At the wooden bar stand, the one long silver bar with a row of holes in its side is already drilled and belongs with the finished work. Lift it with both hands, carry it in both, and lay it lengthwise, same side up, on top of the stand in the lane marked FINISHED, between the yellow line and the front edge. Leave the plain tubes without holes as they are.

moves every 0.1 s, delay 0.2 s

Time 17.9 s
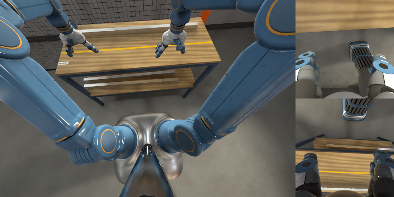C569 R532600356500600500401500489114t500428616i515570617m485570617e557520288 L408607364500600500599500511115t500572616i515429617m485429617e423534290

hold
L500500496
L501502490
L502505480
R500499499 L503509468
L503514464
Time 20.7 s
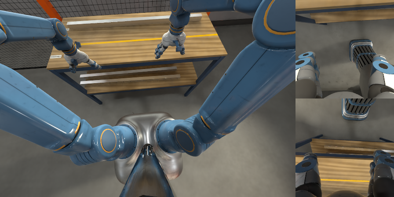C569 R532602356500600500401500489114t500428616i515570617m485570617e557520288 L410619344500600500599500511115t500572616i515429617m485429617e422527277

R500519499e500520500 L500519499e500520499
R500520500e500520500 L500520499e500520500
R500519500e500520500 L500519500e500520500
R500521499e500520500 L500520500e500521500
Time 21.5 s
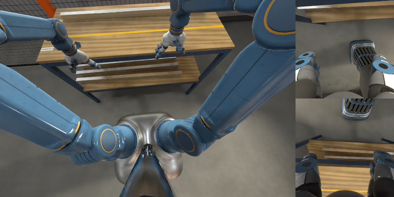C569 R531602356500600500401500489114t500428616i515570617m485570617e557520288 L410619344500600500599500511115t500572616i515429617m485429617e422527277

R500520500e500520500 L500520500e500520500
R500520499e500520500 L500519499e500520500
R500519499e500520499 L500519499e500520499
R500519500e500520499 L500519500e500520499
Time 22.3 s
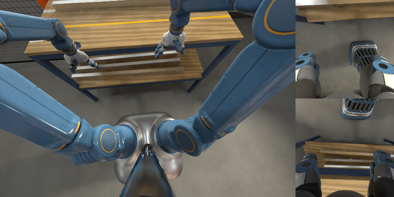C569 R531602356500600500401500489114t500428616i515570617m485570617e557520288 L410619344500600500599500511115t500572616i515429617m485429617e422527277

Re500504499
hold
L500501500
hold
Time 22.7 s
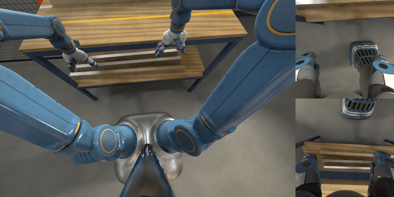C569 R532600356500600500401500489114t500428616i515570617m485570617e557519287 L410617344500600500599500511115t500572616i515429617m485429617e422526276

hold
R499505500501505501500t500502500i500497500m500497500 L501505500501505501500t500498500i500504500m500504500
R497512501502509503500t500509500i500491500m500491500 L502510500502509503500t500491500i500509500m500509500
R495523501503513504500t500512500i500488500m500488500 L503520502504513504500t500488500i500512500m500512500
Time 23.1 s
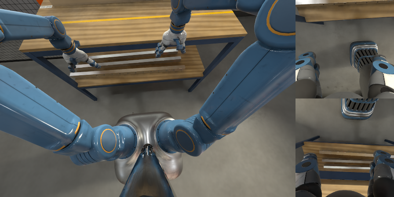C569 R532600356500600500400500490114t500428616i515570617m485570617e557519287 L410617344500600500600500510115t500572616i515429617m485429617e422526277

R493532502504515505500t500511499i500489499m500489499 L504529503504516505500t500489500i500511500m500511500
R491542503505516505500t500510499i500490499m500490499 L504537504504516505500t500489499i500511499m500511499
R489548505505517505500t500502500i500499500m500499500 L505542506504516505500t500499500i500501500m500501500
R487550507504517505500t500511501i500492501m500492501 L507544508505517505500t500490501i500508501m500508501
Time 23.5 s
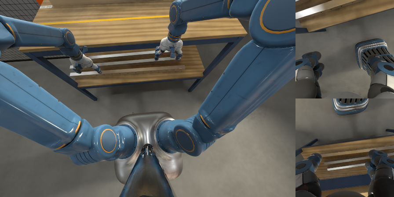C569 R529612357494600506401493510095t500440616i515558618m485558618e557520289 L411628345494600506599507489096t500560616i515442618m485442618e422527279

R486550509504517505500t500504500i500496500m500496500 L508544511505517505500t500497500i500503500m500503500
R486549510505516505500t500508500i500493500m500493500 L507543512504516505500t500495500i500505500m500505500
R485549511505516505500t500499499i500500499m500500499 L507543514504516505500t500487499i500511499m500511499
R484548513505516505500t500499500i500500499m500500499 L507542516505516505500t500500499i500500499m500500499
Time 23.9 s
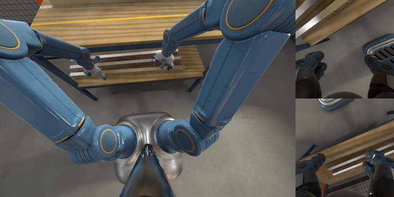C569 R523634360489598514407485535081t500448617i515552618m485552618e551525299 L414647349489598514593515465083t500553617i515448618m485448618e423534289

R484548515505516506500i500501500m500501500 L507541519505516505500
R484547518505517506500t500499500 L507539522505516505500
R484546520504517505500 L507538524505517505500i500497500m500497500
R484545522504516505500 L506536526505517505500
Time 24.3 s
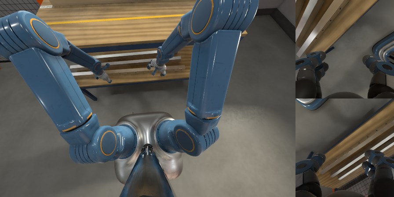C569 R516655366486596523420475555081t500447616i515551617m485551617e541536312 L417666356486596523580524445078t500551616i515450617m485450617e429544304

R484545523505516505500 L504535529504516506500
R484544526505517505500 L504533531505516506500
R485542528505517505500 L503532533505516505500e521541520
R486540530505516505500 L502530535505516505500e511541515
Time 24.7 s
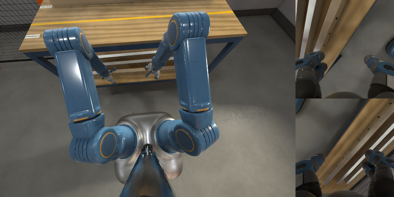C569 R509675375486594532438466571082t500447616i515552618m485552618e531553324 L420682368486594532562534429082t500553616i515448617m485448617e439559317

R486539533505516505500 L500528536505516505500e502541511
R488536535505517505500 L499526537505517505500e494540507
R490532535505517505500 L499524536505517505500e482540503
R492526531505516505500 L497519531505516505500e481534499
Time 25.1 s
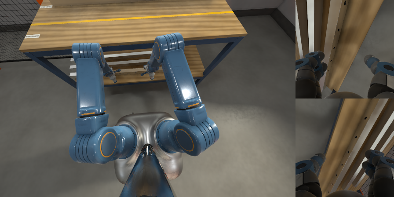C569 R503692389489590541460458581082t500447616i515552618m485552618e521573330 L421695382489590541540542419082t500553616i515448617m485448617e444577324

R495520525504515505500 L496514525505515505500
R497511518504513504500 L497508518504512505500
R498506510503509503500 L498504512503509503500
R498502505502505502500 L498501507502505502500
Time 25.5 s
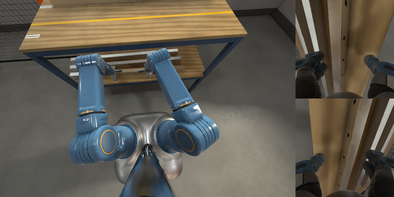C569 R501703401493587549484451586082t500447616i515552618m485552618e514592330 L420703394493587549516549415082t500553616i515448617m485448617e437592324

L498500503501502501500
hold
R500500500
hold
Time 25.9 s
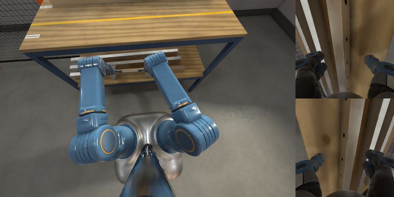C569 R500704403494586551491449585082t500447616i515552618m485552618e512596329 L419704396494586551509551415082t500553616i515448617m485448617e437596324

hold
hold
R500499500
hold
R500498500
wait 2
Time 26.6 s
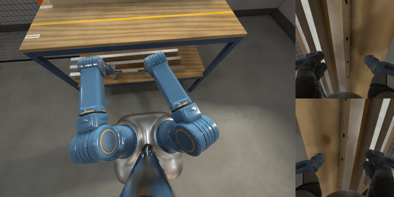C569 R500704403494586551490449585082t500447616i515552618m485552618e512596329 L419704397494586551509552415082t500553616i515448617m485448617e437596324

L501500500
hold
R500501503500501500500t500504500i500495500m500495500 L500501503t500494500i500505500m500505500
R500504509499502500500 L498503508499501499500
R499507515497502500500t500504500 L497506512497502499500i500505500m500505500
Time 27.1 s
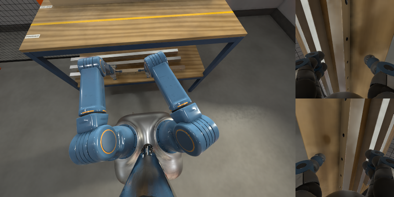C569 R500704403494586551490449585082t500447616i515552618m485552618e512596329 L420704397494586551509552415082t500553616i515448617m485448617e437596324

R499510518496501500500t500504500i500495500m500495500 L498510516496501500500t500495500i500505500m500505500
R498512518497500500500t500504500i500495500m500495500 L498512518496500500500t500495500i500505500m500505500
R498512514497500500500t500505500i500495500m500495500 L499512514497500500500t500495500i500505500m500505500
R499511508497500499500t500505500i500495500m500495500 L501511508498499500500t500495500i500505500m500505500
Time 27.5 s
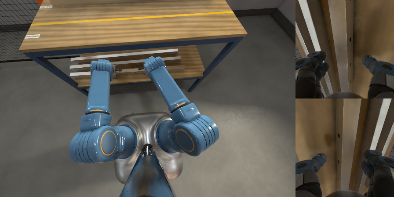C569 R500707409496588548492452587073t500451616i515547618m485547618e511605329 L418707402496587548508548413071t500547616i515453617m485453617e445606325

R499511503t500505500i500495500m500495500 L500511503499499499500t500495500i500505500m500505500
R499510500t500505500i500495500m500495500 L501511501t500495500i500505500m500505500
R500507500t500505500i500495500m500495500 L500507500500500500500t500495500i500505500m500505500
R500503500t500505500i500495500m500495500 L500503500t500495500i500505500m500505500
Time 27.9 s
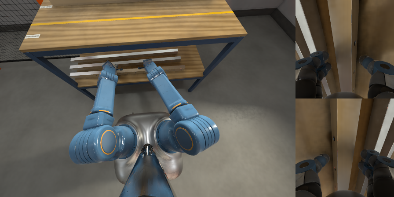C569 R499712413496590544492456589063t500456616i515542618m485542618e516621326 L419712406496590544508544411061t500542616i515458617m485458617e445622321

R500502500t500505500i500495500m500495500 L500502500t500495500i500505500m500505500
R500503500t500505500i500495500m500495500 L499502500t500495500i500505500m500505500
R500503500t500505500i500494500m500495500 L499502500t500495500i500501500m500501500
R500503500t500505500i500499500m500497500 L500503500t500495500i500499500m500499500
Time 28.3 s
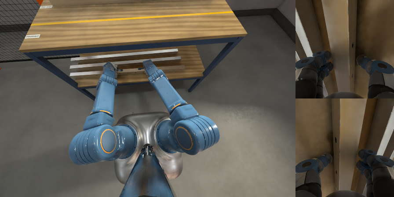C569 R499714413496590544492456589052t500462616i515537618m485537618e517625326 L419715406496590544508544411050t500536616i515463617m485463617e443626319

R501503499t500505500m500500499 Lt500495500i500499500m500499500
Rt500505500 L500502499t500496500
R500502499t500505500 Lt500496500
Rt500501500i500497499m500497500 Lt500496499i500505499m500505499
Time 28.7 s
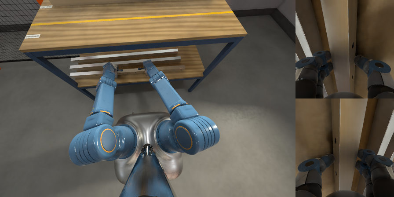C569 R499715414496589545492455589044t500468616i515535618m485535618e519627325 L419715406496590544508544411045t500531616i515463617m485463617e441629317

Rt500508496i500489497m500490498 Lt500489495i500512497m500512497
Rt500515492i500483494m500483495 Lt500482490i500519494m500519494
Rt500519489i500480492m500480493 Lt500482490i500519494m500519494
R500499500t500518490i500481493 L500498500t500482490i500519494m500519494
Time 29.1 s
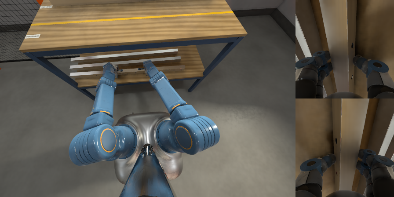C569 R499715413496590544492455589042t500470616i515535618m485535617e519628325 L419716406496590544508544411041t500528615i515464617m485464617e440630317

R500497500t500518491 L499496500
R500493500m500483494 L499493500i500517494m500517494
R500488500i500483494 L499488500t500481490
R500484501t500519490m500485495 L500483501
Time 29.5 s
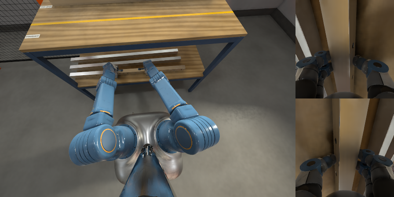C569 R499715413496590544492456589038t500472615i515532616m485532616e519627325 L419716406496590544508544411038t500527615i515467617m485467617e441628318

R500481501 L500481502
R500483500 L500482501
R500488499 L500486500
R500494499
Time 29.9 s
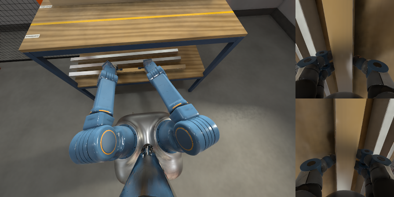C569 R499711413496590544492456589035t500472615i516529616m485529616e515617327 L419711405496590544508544411035t500527615i516469616m485469616e446619322

hold
hold
hold
Rt500520490i499486495m499486495
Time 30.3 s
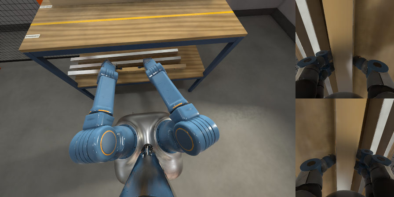C569 R499708413496590544492455589035t500472615i516529616m485529616e514614327 L419709405496590544508544411035t500527615i516469616m485469616e447616323

L500495500
hold
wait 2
R504497500 L505496500
R510496500 L510495500
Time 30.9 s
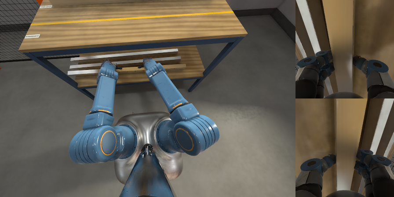C569 R499708413496590544492455589035t500472615i515530616m485530616e514614327 L419708405496590544508544411035t500527615i516469616m485469616e447616323

R519495500 L519494500
R527494499 L527493499
R537493494 L537492495
R544490488 L543488489
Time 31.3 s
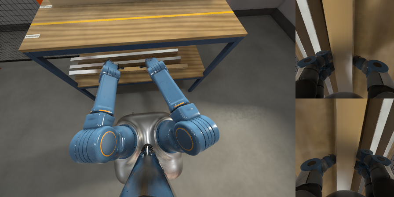C569 R505708413496590544492455589035t500472615i515530616m485530616e516611329 L425708406496590544508544411035t500527615i516469616m485469616e450614324

R544485479 L543484479501499500500e524453505
R539482472 L537481471
R526483472 L526483470
R515485477 L515486475t500480489i498514495m498514495e460466498
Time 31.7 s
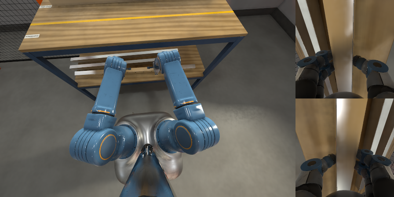C569 R523703407496589545492455589035t500472615i515530616m485530616e527596334 L442703399496589545509545411035t500527615i516469616m486469616e462600326

R509487480 L509487478499500500500
R508486481 L508484480
R510482477500500501500 L510478477
R511474467e523464494 L511472468
